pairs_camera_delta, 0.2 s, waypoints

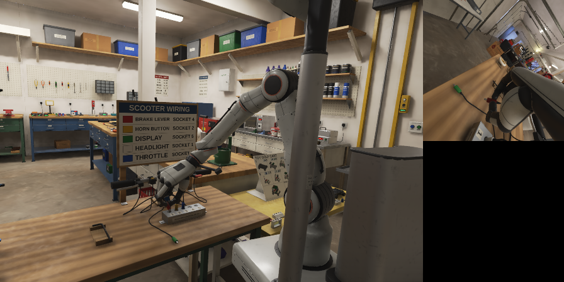R -180 260 988, -34 92 19, -66 -9 -75, 0, tips 25 52 154, 26 80 156, 9 64 89, -14 61 80, -31 59 73. Camera 522, 5 -99 -16

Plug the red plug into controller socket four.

position x=+24 y=-7 z=+31 rotation rx=+5.0 ry=-3.3 rz=+6.1 thumb thumb_x=+1 thumb_y=+6 thumb_z=-2 index index_x=+1 index_y=-6 index_z=-3 middle middle_x=+0 middle_y=+0 middle_z=+0 ring ring_x=-1 ring_y=+0 ring_z=+0 little little_x=+1 little_y=-1 little_z=+1
